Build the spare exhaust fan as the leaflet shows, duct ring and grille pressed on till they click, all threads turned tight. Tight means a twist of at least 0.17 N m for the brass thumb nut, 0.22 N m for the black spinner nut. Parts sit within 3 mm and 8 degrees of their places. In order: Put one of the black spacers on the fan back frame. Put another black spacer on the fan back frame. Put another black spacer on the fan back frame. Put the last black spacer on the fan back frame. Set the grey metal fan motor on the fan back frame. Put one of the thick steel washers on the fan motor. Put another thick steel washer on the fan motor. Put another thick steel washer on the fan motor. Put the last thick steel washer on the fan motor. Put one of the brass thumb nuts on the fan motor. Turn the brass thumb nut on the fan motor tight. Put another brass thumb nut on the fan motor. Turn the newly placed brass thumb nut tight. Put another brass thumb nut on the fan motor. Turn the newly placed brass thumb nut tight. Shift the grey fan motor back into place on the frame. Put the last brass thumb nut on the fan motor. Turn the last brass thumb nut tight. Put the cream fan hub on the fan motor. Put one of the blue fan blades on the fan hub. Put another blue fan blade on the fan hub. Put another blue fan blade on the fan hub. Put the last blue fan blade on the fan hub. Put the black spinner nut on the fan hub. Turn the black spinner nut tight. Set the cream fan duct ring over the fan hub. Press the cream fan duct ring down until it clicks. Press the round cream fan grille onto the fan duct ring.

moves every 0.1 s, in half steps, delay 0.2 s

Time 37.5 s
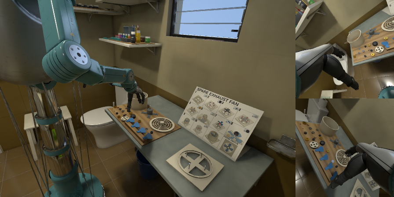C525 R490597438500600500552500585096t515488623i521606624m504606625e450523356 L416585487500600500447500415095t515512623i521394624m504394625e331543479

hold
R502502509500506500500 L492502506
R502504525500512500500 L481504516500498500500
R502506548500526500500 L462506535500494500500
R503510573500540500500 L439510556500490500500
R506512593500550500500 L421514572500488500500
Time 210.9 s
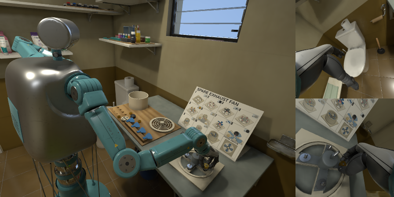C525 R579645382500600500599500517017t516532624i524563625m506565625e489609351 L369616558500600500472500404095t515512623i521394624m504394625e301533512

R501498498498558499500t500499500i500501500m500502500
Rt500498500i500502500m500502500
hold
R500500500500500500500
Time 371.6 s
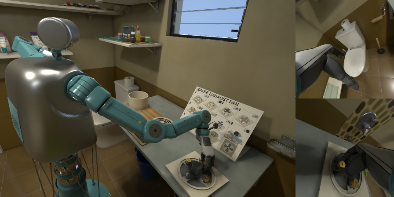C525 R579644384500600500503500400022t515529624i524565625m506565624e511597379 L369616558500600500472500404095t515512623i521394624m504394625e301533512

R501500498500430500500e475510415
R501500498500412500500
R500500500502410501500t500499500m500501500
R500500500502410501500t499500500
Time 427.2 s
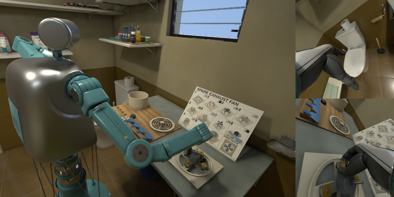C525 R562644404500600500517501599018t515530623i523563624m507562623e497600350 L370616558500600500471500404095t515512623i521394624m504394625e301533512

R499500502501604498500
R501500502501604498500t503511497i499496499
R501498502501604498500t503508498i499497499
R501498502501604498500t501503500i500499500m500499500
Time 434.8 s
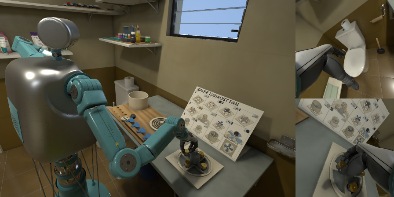C525 R561645404499600500592501538021t514529624i524565625m506564624e488605345 L369616558500600500472500404095t515512623i521394624m504394625e301533512

R502500501502398501500t500502499
R502498499502398499500t501500500i500500501m500499501
R502498501502398501500t501502500i500501501m500501501e553488551
R501498502502410501500t501507499i500499500m500498500
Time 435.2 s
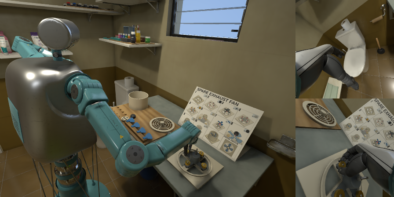C525 R561645404499600499543501590020t514529624i524564625m506564624e494594340 L369616558500600500472500404095t515512623i521394624m504394625e301533512

R501500502502478501500t501512497i499496498m500496498
R500500500500554500500t501513497i499495498
R498500499498592499500t501513497m500496499
R498498501500598500500i499495499e454506455
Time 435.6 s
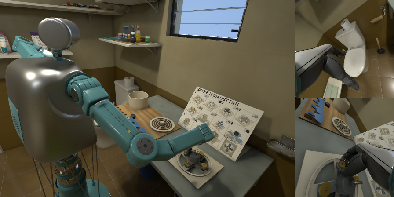C525 R562644404500600500509500600017t515530624i524564625m506562624e502592348 L370616558500600500471500404095t515512623i521394624m504394625e301533512

R499500504502598501500m500496499
R499500502502598499500t503511497
R499500502501600498500e472552519
R501500502500602500500t503510497i500496499m500497499
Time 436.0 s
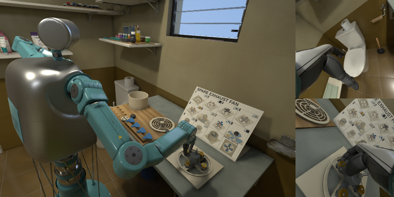C525 R562644404499600500571501571017t514531624i523563625m506562624e493593339 L369616558500600500472500404095t515512623i521394624m504394625e301533512

R501500502500604500500t501504499i500498499m500499499
R501498502501600498500t499500500i500501500m500501500
R501498502499570498500t500499500
R501498502499532498500t501499500i500502500m500502500
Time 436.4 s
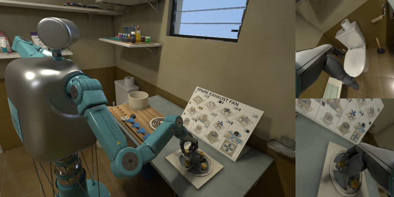C525 R561644404499600500600501506018t513530624i524563625m506562624e489605346 L369616558500600500472500404095t515512623i521394624m504394625e301533512

Rt502499500i500502500m500502500
Ri500501500
hold
R500502500499484502500i500499500m500501500
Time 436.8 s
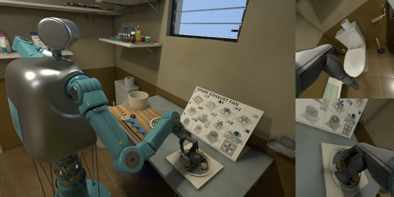C525 R562644404501600500599500483023t513527624i523565625m506564624e490609353 L369616558500600500472500404095t515512623i521394624m504394625e301533512

R501502498499446502500
R501500498500414500500t501501499
R500498500500402500500
R500498500500400500500
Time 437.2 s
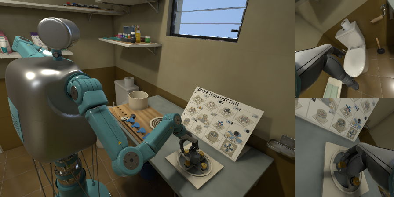C525 R562644404499600500600501509023t514527624i523565625m506565624e490607349 L369617558500600500472500404095t515512623i521394624m504394625e301533512

R502500501502400501500t499500500
R502500501502402501500e532448490
R502498501502402501500
R502498501502402501500t501501501i500499501m500498501
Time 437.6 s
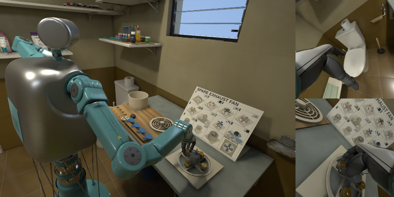C525 R562644404499600499569501572023t514528624i523565625m506566624e492594338 L369616558500600500472500404095t515512623i521394624m504394625e301533512

R502498501502400501500t502500501i500502501m500501501
R500498500502418501500t502505499i500499500m500498500
R500498500501488498500t502510497i500496498m500497498
R498502499498560499500t501513496i499495498m500495497e468496456
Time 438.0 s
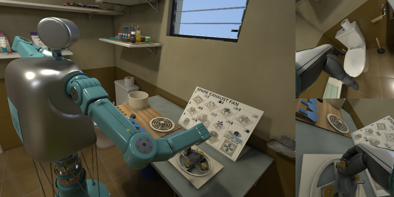C525 R562644404500600500506500600023t515527625i523565626m506565625e501589345 L369616558500600500472500404095t515512623i521394624m504394625e301533512

R498500501500594500500t501511497m500497499e452502446
R497498503502600501500t502511497i499495499m500496499e444540470
R499498504502602501500e444564493
R499498502501604498500t504511497
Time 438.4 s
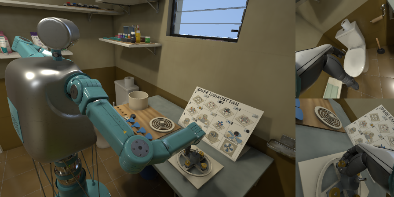C525 R562644404499600499544501590018t514531623i523564624m506563624e498589341 L369616558500600500471500404095t515512623i521394624m504394625e301533512

R501498502501604498500e471562530
R501498502501604498500t503508498i500497499m500498499
R501498502501604498500t500502500i500499500m500499500
R501498502499586498500t499500500i500501500m500501500
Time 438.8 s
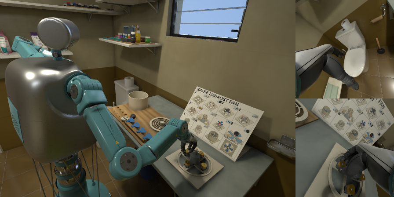C525 R562645404499600500593501537017t514531623i523563625m507562624e489601342 L369616558500600500472500404095t515512623i521394624m504394625e301533512

R501498502499514498500t499499500i500502500m500502500
R501500502500442500500
R501500498500406500500i500501500
R502498499501400498500t501501499
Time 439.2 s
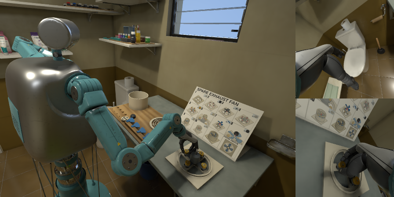C525 R561644404499600500600501506021t512528624i524565625m507564624e488609351 L369617558500600500472500404095t515512623i521394624m504394625e301533512

R502498501501400498500t501500500m500501500
R502498501502402501500e532444482
R502498501502402501500
R502498501502402501500t502501501i500500501m500500501
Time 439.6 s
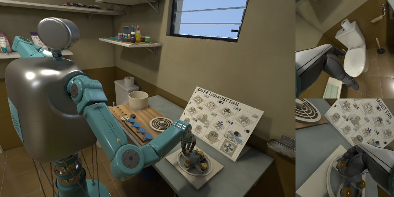C525 R561645404500600499572501570022t514528624i524565625m507565624e491597340 L369616558500600500472500404095t515512623i521394624m504394625e301533512

R502498501500400500500t502500500i500501500m500501501
R502498501502408501500t502505499i500499500m500499500
R500498500502472501500t500503500i500497500m500497500
R499500502500548500500t500504500i500499500m500499500e472500466
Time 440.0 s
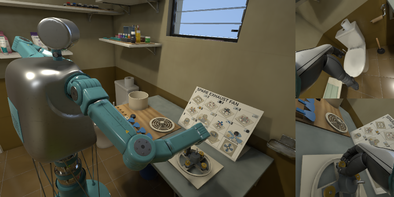C525 R562644404500600499509501600023t515528624i524566625m507566625e500591344 L369616558500600500472500404095t515512623i521394624m504394625e301533512

R498500499498590499500t500509498i500497499m500498499
R498500501501598498500t501513496i499495498m500496498e447522459
R501500502501598498500e449544482
R502498501502598499500t503511497i499494499m499495499
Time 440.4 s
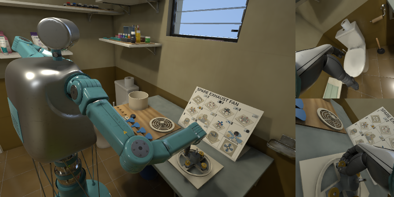C525 R562644404499600499541501591018t515531624i524564625m507564625e498590342 L369616558500600500472500404095t515512623i521394624m504394625e301533512

R502498501501598498500e470556521
R502500501500600500500t503510497i499495499
R502500501500604500500t501505499i499498499m500499499
R502498501500602500500t499500500i500501500m501501500
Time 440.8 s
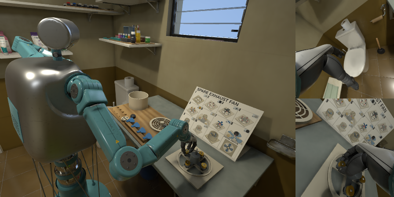C525 R561644404499600500590501543017t515531624i524563625m506562624e489600341 L369616558500600500472500404095t515512623i521394624m504394625e301533512

R502498501499544498500t499499500i500501500m501502500
R502500501498464499500t500499500i500502500m501503500
R500502500498414501500i500501500m500502500
R500500500500400500500
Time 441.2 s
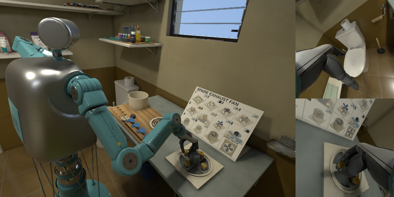C525 R562644404500600500600500499021t514528624i524564625m507564624e488609351 L369617558500600500472500404095t515512623i521394624m504394625e301533512

R502500501500398500500t500501499
R502500501502400501500t499501499
R502498499502402501500e536454497
R502498499502404501500
